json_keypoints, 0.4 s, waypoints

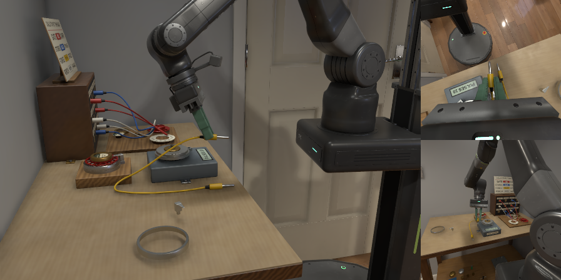R 472 160 126, -40 9 -91, 13 99 4, 13. Base. Camera 529 975 363, -7 -95 -30, -100 8 -1
{"arm": {"points": [520.1, 149.7, 234.8, 469.5, 144.2, 125.0, 473.8, 176.5, 126.2]}, "base": [0.0, 0.0, 0.000]}

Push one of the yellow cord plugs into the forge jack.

{"arm": {"points": [534.4, 116.2, 267.9, 493.6, 135.2, 156.2, 504.6, 151.9, 156.8]}, "base": [-0.1, 0.0, 0.000]}
